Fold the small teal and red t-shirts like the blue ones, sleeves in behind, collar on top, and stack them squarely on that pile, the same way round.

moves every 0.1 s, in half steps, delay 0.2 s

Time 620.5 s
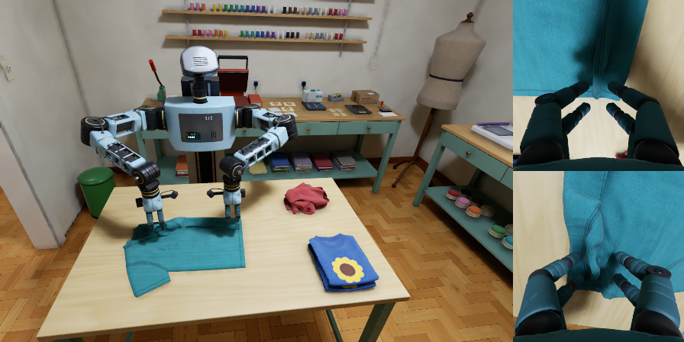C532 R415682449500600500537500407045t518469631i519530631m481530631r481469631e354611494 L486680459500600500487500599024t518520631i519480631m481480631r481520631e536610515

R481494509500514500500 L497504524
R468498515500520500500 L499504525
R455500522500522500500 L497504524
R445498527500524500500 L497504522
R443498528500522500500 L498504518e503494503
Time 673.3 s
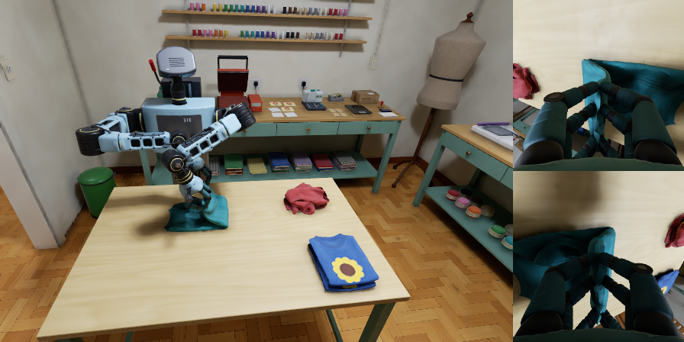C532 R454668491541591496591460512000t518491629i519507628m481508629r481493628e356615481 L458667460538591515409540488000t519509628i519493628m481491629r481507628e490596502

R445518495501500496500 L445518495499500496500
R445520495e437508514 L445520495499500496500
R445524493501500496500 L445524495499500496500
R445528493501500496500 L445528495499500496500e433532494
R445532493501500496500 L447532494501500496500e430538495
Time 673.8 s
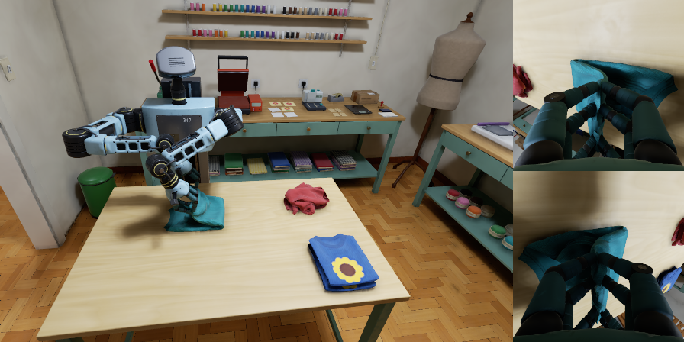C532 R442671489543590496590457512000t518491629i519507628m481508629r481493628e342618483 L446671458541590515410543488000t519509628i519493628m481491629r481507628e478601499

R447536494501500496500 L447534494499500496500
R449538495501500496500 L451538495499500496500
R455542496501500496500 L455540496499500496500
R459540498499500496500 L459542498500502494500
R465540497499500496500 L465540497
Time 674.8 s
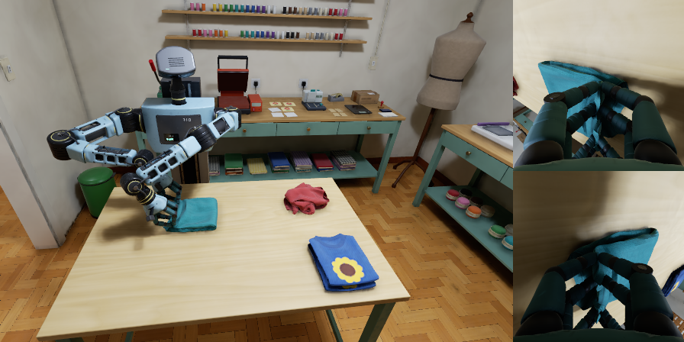C532 R423687487550587497586451512000t518491629i519507628m481509629r481493628e321627494 L427686456547587516414549489000t519509628i519493628m481491629r481507628e453620501

Le496532505
hold
R501498503
hold
hold
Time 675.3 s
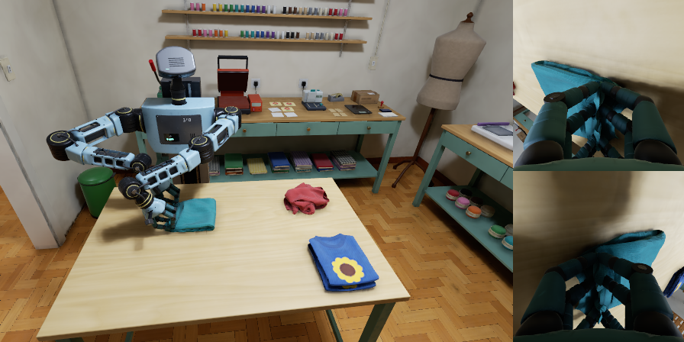C532 R421690487550586497586450511000t518491629i519507628m481509629r481493628e319628495 L426689456548586517414550488000t519509628i519493628m481491629r481507628e452631502

hold
Rr500531478 L503498503499500502500t500480489r500469478
R501496503499500504500t500514492i500477486m500476485r500523486 L501496503499500504500t500486493i500522486m500525485r500478486
R499496502498500506500t500501499i500496498m500494497r500504498 L501494503498500508500t500499500i500504498m500507497r500496498
R499494502499500510500t500491502i500510502m500509502r500490502 L501494503499500510500t500509503i500490503m500492502r500510503
R499494502498500512500t500489503i500513503m500511503r500487503 L501492503498500512500t500510503i500487503m500490502r500512503
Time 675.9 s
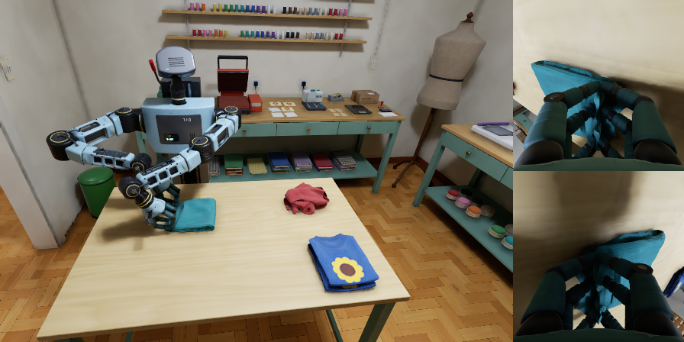C532 R421690487550587497586451511000t518491629i519507628m481509629r481493628e319628495 L426689456547587516414549488000t519509628i519493628m481491629r481507628e453631501

R499492502498500512500t500489503i500515503m500513503r500486503 L501492503498500512500t500510503i500486503m500488502r500513503
R499492502499500510500t500495501i500508502m500507501r500493502 L501492503499500510500t500504501i500493501m500493501r500507501
R499494502498500508500t500497500i500504500m500504500r500496500 L501494503500500508500t500503500i500496500m500496500r500504500
R497496501498500506500t500499500i500501500 L497494501498500506500
R496494501498500508500i500501500 L495494503498500506500t500501500i500499500m500499500
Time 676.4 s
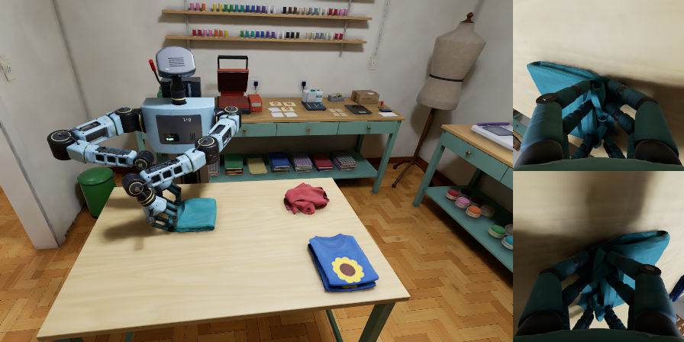C532 R421688487544590496590457512024t518480632i519520631m481520631r481480631e322626493 L425688456541590515410542488023t519520631i519480631m481481631r481519631e459630499

R491490501499500510500 L489488501497500510500
R487484500498500514500 L487484500498500514500
R485480500499500516500 L487480500498500518500
R487476500498500520500 L489478501498500520500
R494474500497500522500 L493476502497500522500
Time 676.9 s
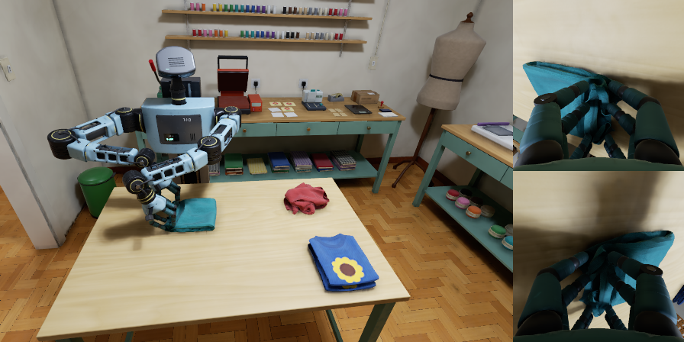C532 R419687486538592495592463512026t518479632i519521631m481521631r481479631e323624492 L423686455535593514408537488026t519521631i519479631m481479631r481521631e461630499

R499474502497500524500 L499474502497500522500
R506474502497500524500 L505472504497500524500
R513474504497500524500 L513470506497500524500
R522472505496500526500 L523470507497500524500
R530472505496500526500 L529472507497500524500
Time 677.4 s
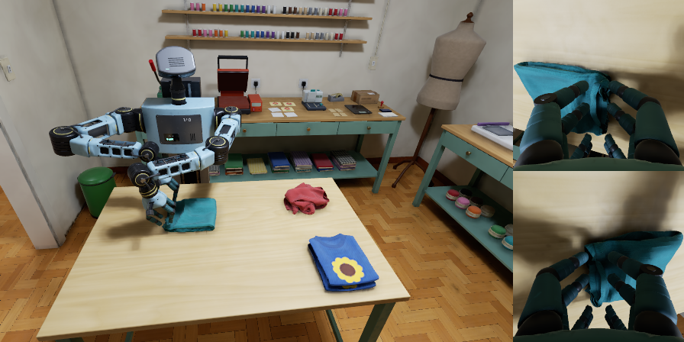C532 R417682486523597494597478513026t518479632i519521631m481521631r481479631e329619489 L421682455521597512403522487026t519521631i519479631m481479631r481521631e470629497

R534474506497500524500 L533474508497500524500
R534476506496500520500e570470484 L535478509498500520500
R527482506497500516500 L529482507499500516500
R520486504 L521488507499500510500
L511492506
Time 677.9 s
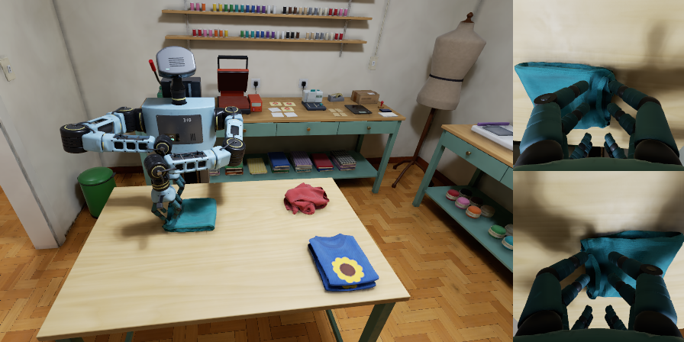C532 R422677487506599491599495513026t518479632i519521631m481521631r481479631e344613484 L426676456503600509401505487026t519521631i519479631m481479631r481521631e485630497

R504496501499500502500
hold
hold
R501500503
hold
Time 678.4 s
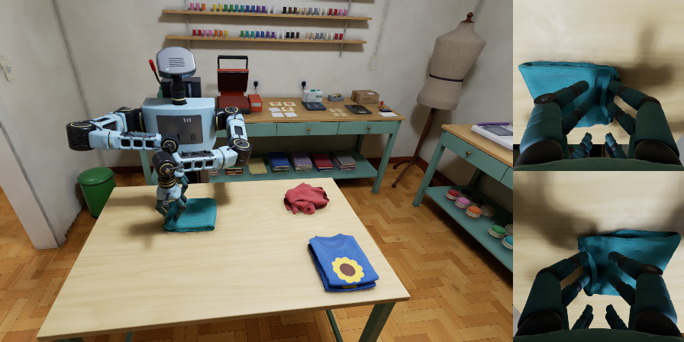C532 R425675487501600491599500513026t518479632i519521631m481521631r481479631e349611483 L429675457499600509401500487026t519521631i519479631m481479631r481521631e490630498

Rt500490499i500510500m500510500r500490500 L502500501t500510500i500490500m500490500r500510500
R502502501 L502504501
R505508497t500492500 L504508499
R509516497t500497500 L506516500
R512522495 L509522499
R514528496 L508526500e506506502
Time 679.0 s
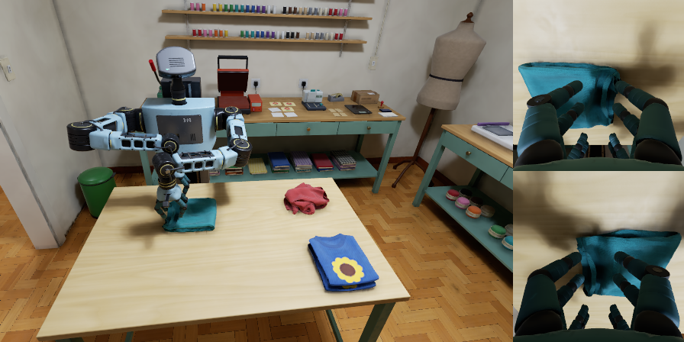C532 R425676487501600491599500513044t518469631i519530631m481530631r481470631e349611483 L429676456499600509401500487044t519531631i519470631m481470631r481530631e490631498

R511530497 L506530500
R506534500 L504532501
R502534501 L502536501
R501538503 L502538501
R499538502 L501538503
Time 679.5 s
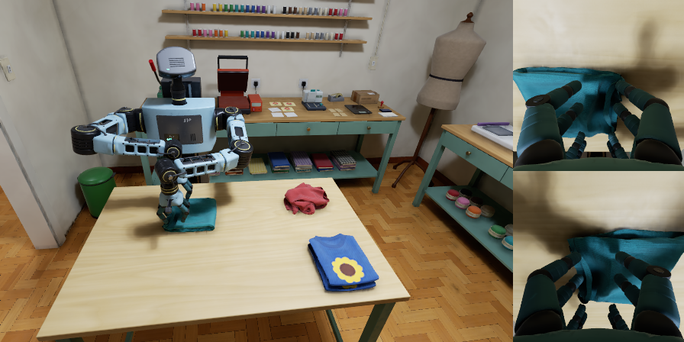C532 R427682486501600491599500513045t518469631i519531631m481531631r481469631e352614482 L431682456499600509401500487046t519531631i519469631m481469631r481531631e491633498

R499538502 L501538503
R499534502 L501532503
R501524503 L499526502
R499516502 L499514502
L499508502
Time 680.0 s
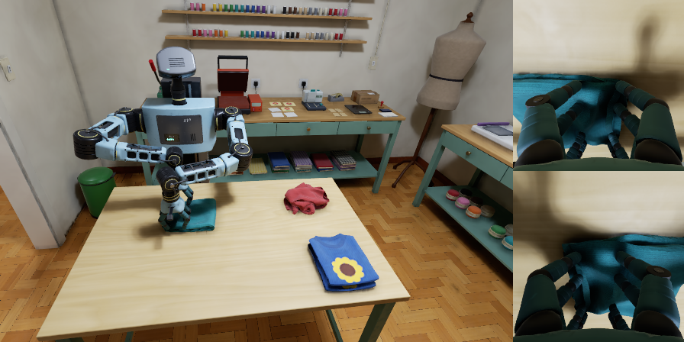C532 R427690485501600491599500513045t518469631i519531631m481531631r481469631e353618481 L431690456499600509401500487046t519531631i519469631m481469631r481531631e491636499

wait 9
L499500502
hold
hold
hold
hold
hold
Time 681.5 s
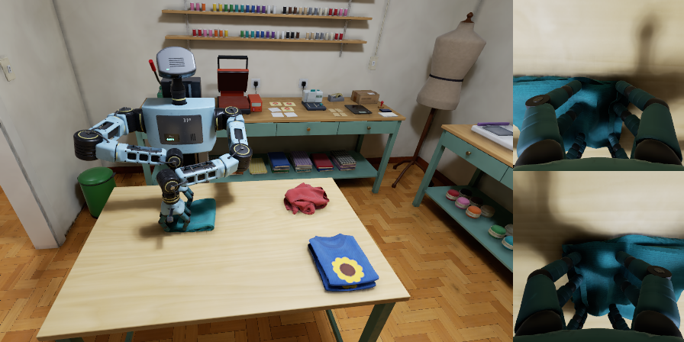C532 R427691486502600491599500513046t518469631i519531631m481531631r481469631e353619481 L431691456499600509401500487046t519531631i519469631m481469631r481531631e491637499

Rm500501500
hold
Ri500501501
hold
Rt500505500i500495500m500495500r500505500 Lt500495500i500505500m500505500r500495500
R500500500 L500496500
R500496500t500505500 L500494500502502501500t500494500
R499492502t500505500i500495500m500495500r500505500 L500488500501504503500t500495500i500505500m500505500r500495500
R499486502i500495500m500495500r500504500 L500484500499506502500t500493498i500510498m500510498r500490498
R501480504t500506499i500490498m500490498r500510498 L500476500499508502500t500483494i500526491m500526491r500474491
R501474504t500516494i500474491m500475491r500525491 L503470499500510500500t500476490i500535483m500535483r500465483
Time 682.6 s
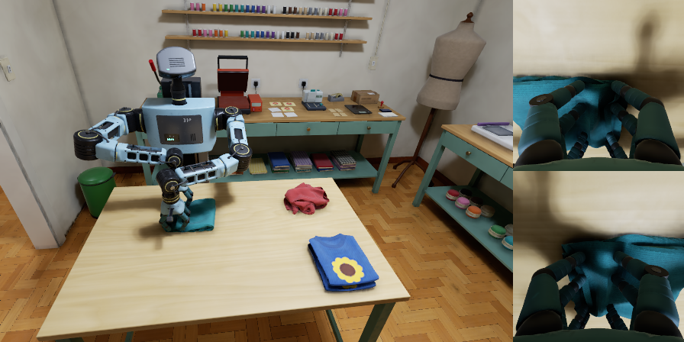C532 R427690485502600491599500513035t518475631i519527631m481526631r481474631e353619481 L431690456499600510401500488034t519524631i519474631m481475631r481525631e490637499

R501468504t500523491i500467485m500467485r500533485 L503466497500514500500t500484494i500523490m500523490r500478490
R501466503t500496502i500505502m500506502r500494502e497478501 L505468497501518503500t500513505i500483506m500483506r500517506
R503470503t500487505 L506474495501524503500i500480508
R501480503 L505482497501522504500
R501488503t500494501 L503490497499516502500
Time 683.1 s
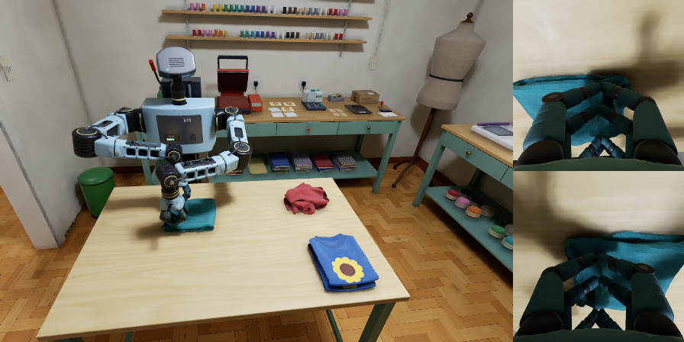C532 R428685486501600491599500513004t518487628i519508626m481510627r481491627e352616482 L431684455499599510400499498006t519513628i519491626m481490627r481510627e491634499

L502496501r500503501
hold
Ri500501500
hold
R501498503 L502498501500504500500
R505498504 L504496499499508502500
R509496505 L509494499501516503500
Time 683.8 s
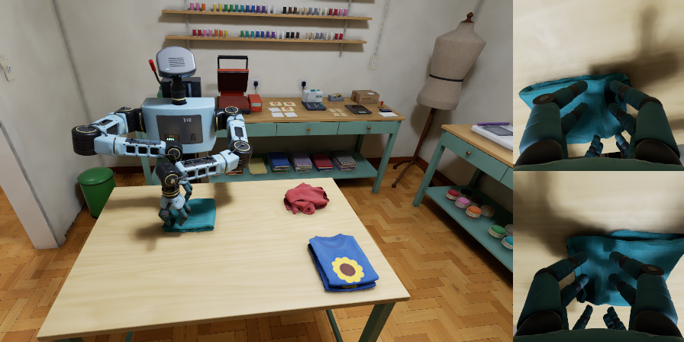C532 R428683486501600491599500513029t518477631i519523631m481523631r481477631e353614482 L432683454498599510400498507029t519523631i519477631m481477631r481523631e491633498

R515494507498500499500 L514494496501524504500
R518494508 L519492493501534504500
R523492507 L521492492502542507500
R525492508498500499500 L524490491501546509500
R527492508 L526490491501548509500
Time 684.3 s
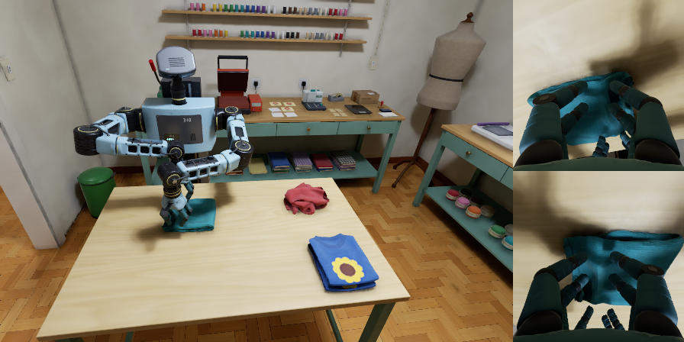C532 R430682487501599490599500513029t518477631i519523631m481523631r481477631e355614482 L434682453498599511402496519029t519523631i519477631m481477631r481523631e492633499

R526494510496500499500 L525490493501550509500
R526494510 L525492493502550507500
R524494510 L525492495502550507500
R525494508498500499500 L525492495502550507500
R525494508 L524492497501550509500
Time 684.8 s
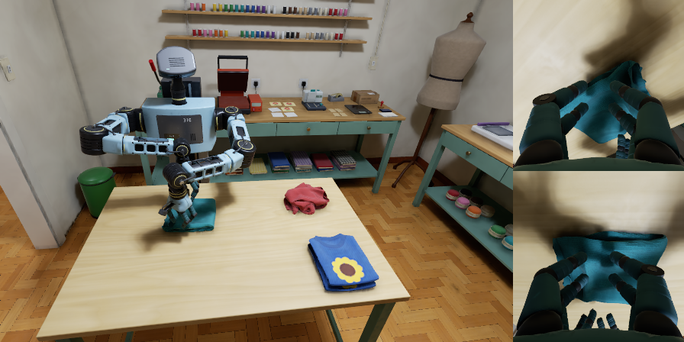C532 R435681488502599489599500513029t518477631i519523631m481523631r481477631e360614481 L439680451496599514415489552029t519523631i519477631m481477631r481523631e494632499

R525494508496500499500 L522494496501550509500
R523496507 L521494498501548509500
R521496507496500499500 L521494498502548507500e503488499
R521496507 L523494501502550507500
R521496507498500499500 L523496501502550507500
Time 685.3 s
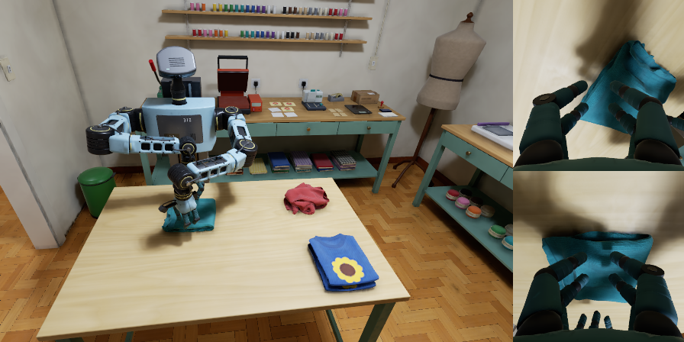C532 R441680489502599487599500513029t518477631i519523631m481523631r481477631e366614482 L444679450495598517440484578029t519523631i519477631m481477631r481523631e495632499

R520498509498500499500 L520498502502550507500
R520498509 L520498502501550509500
R519498506496500499500 L520498504501548509500
R519498506 L519498506501548511500
R517498505 L519500506501548511500
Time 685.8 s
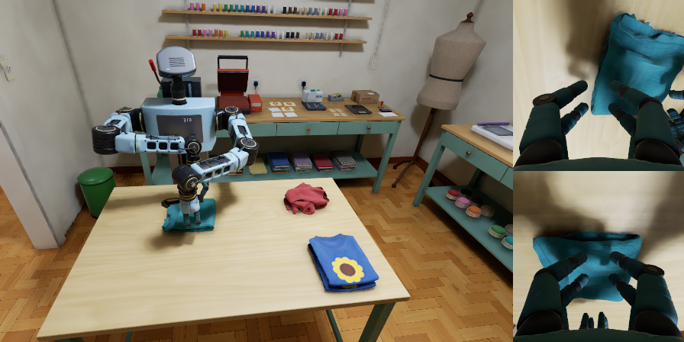C532 R445679490502599486599500513029t518477631i519523631m481523631r481477631e370613482 L449678450497598520473480594029t519523631i519477631m481477631r481523631e497630499

R517498505498500499500 L520500509501548511500
R517498505498500499500 L520500509501548511500
R517500505 L520500510500548513500
R515500505498500499500 L519500512500548513500
R515500505 L519502514500548513500
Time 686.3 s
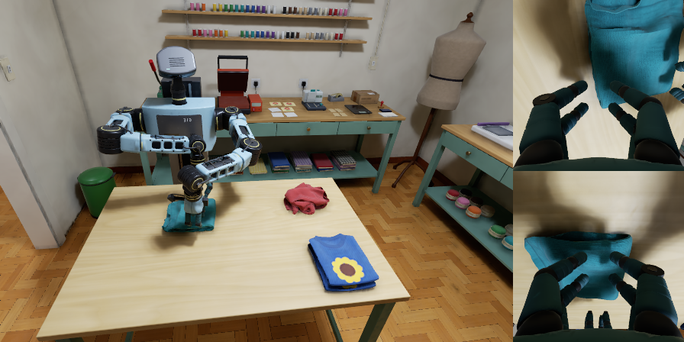C532 R449679491502599484599500513029t518477631i519523631m481523631r481477631e375613483 L453678451496598522508479597029t519523631i519477631m481477631r481523631e500631501

R513500504 L520502515500546513500
R513500504 L519502514500546513500
R514502502 L518502516500546513500e517496505
R513502504e515496505 L518504516501548511500
R513504504 L516504516501548511500
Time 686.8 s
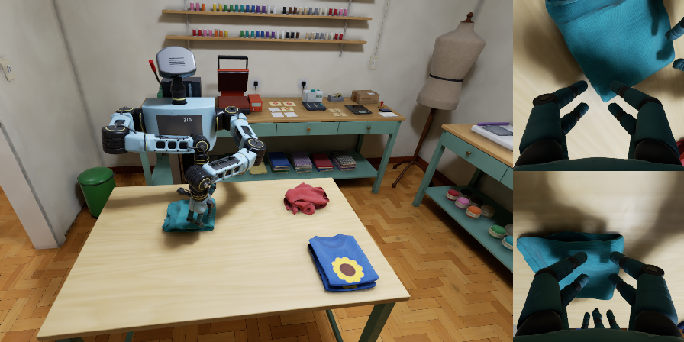C532 R453679491502599483599500513029t518477631i519523631m481523631r481477631e378614484 L457679453495597523543481588030t519523631i519477631m481477631r481523631e504632502

R513504504 L516504516503548511500
R511506504 L514504517502548513500
R512506502 L514504517500548513500
R512506502 L514504517500546513500
R511506504 L512504516501546511500
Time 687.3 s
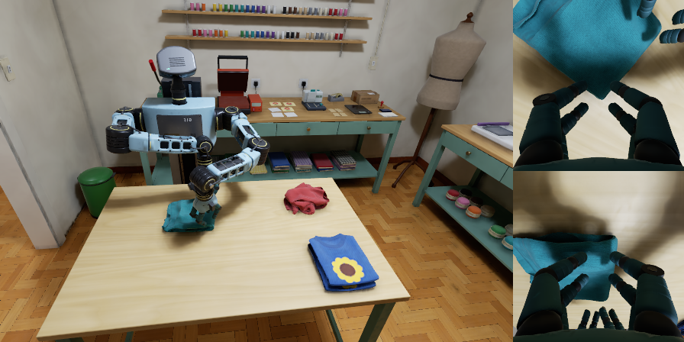C532 R456680492502599483599500513029t518477631i519523631m481523631r481477631e381614485 L461680456495596526572485568030t519523631i519477631m481477631r481523631e508632504

R510508503 L510504516501548511500
R510508503 L508504515501546511500
R508508500 L506506514501542511500
R510508501 L504508514499534510500
R508510500 L504510514500528508500
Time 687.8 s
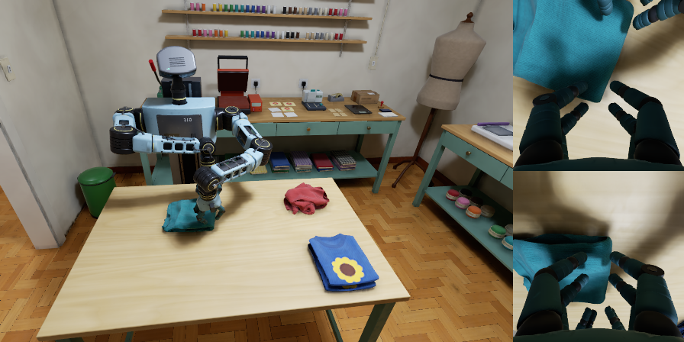C532 R459682492502599483599500513029t518477631i519523631m481523631r481477631e384615485 L464681459496596528592492539030t519523631i519477631m481477631r481523631e510633506

R508510502 L502512513500522506500
R506510502 L502512513501520504500
R504508501 L499510510499516504500
R502506501 L500508508499512504500
hold
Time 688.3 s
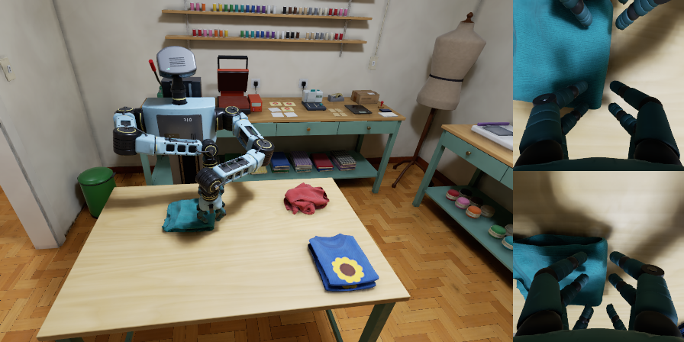C532 R461684492502599483599500513029t518477631i519523631m481523631r481477631e386616486 L465683462496596529598498519030t519523631i519477631m481477631r481523631e512635507

L499502504
R499500502
hold
hold
hold
hold
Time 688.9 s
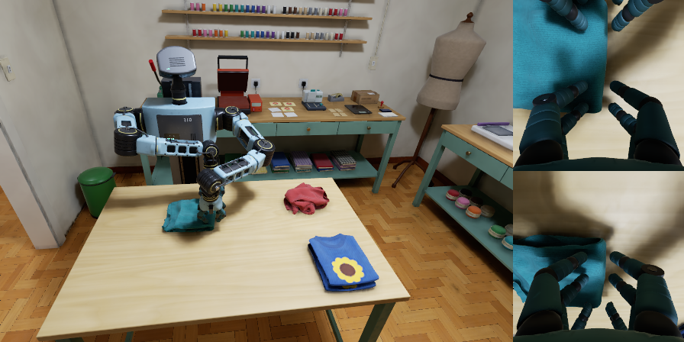C532 R462685492502599483599500513030t518477631i519523631m481523631r481477631e386617486 L465685462496596529599500514030t519523631i519477631m481477631r481523631e513635508

R497498501
R496498501
L495498503
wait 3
L499498502
hold
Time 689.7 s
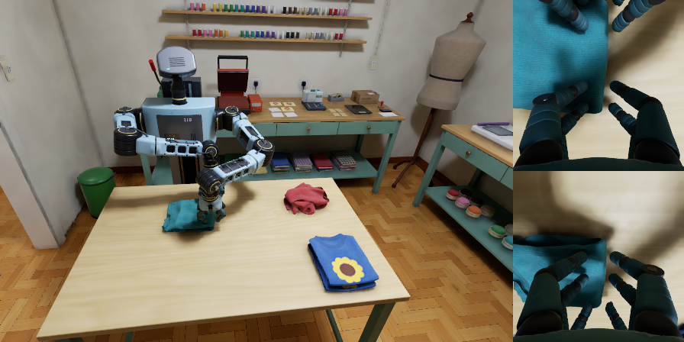C532 R461685492502599483599500513029t518477631i519523631m481523631r481477631e386617486 L465685462496596529599500514030t519523631i519477631m481477631r481523631e513635508

R497500501 L499500502
R497502501 L497502501
R497506501 L497506501
R497512501 L498512499
R497516503 L498516499
R497518501 L498518499
R497520501 L496520499
R497520501 L496520499
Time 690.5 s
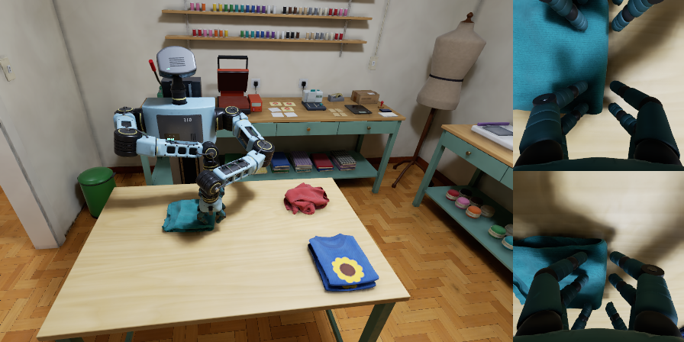C532 R461687492502599483599500513029t518477631i519523631m481523631r481477631e386618486 L465686462496596529599500513030t519523631i519477631m481477631r481523631e513636508

R497520501 L496520501
R499520502 L497520501
R499518502 L497516501
R499514502 L497512501
R497510501 L497510501
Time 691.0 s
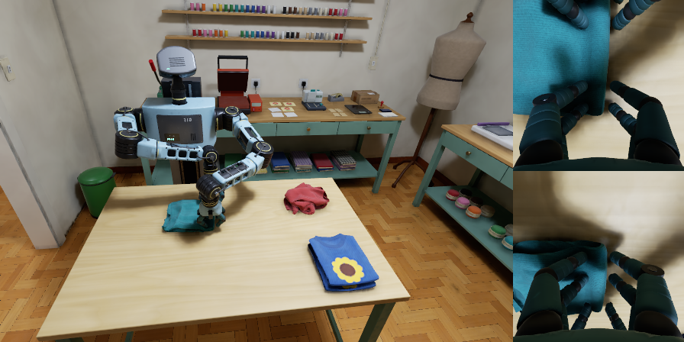C532 R461691492502599483599500513029t518477631i519523631m481523631r481477631e387620486 L465691462496596529599500514030t519523631i519477631m481477631r481523631e512638508

hold
Rt501499501
Rt501502499i500493498m500493498r500506498 Lt500497499i500504499m500501500r500496499
Rt500511497i500481494m500481494r500518494 L502506501t500492497i500512496m500509498r500488496
Rt500518493i500471487m500471487r500529487 Lt500496499i500505499m500502500r500495499
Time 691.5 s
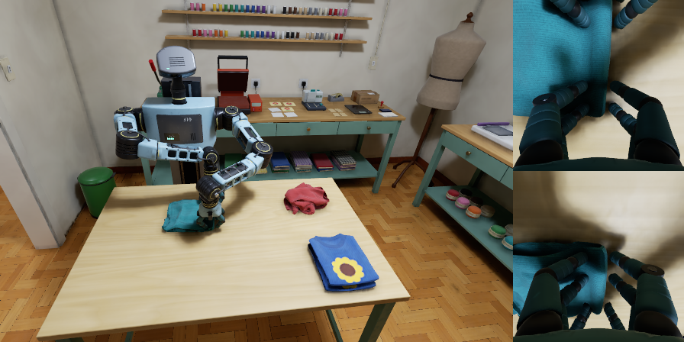C532 R461692492502599483599500513029t518478630i519523631m481523631r481477631e387621486 L464692462495596528599501513029t519523631i519477631m481479630r481523631e512638508

Rt500518493i500473487m500473487r500527487 Lt500492498i500512497m500511498r500488497
Rt500516494i500479489m500478488r500522489 Lt500502501i500498501m500498501r500501501
Rt500511497i500485494m500483492r500517493 Lt500494499i500510497m500511498r500489497
Rt500508498i500489496m500486494r500513495 Lt500488495i500519491m500520492r500480491
Rt500506499i500492497m500490496r500510497 Lt500487495i500519492m500520493r500481491
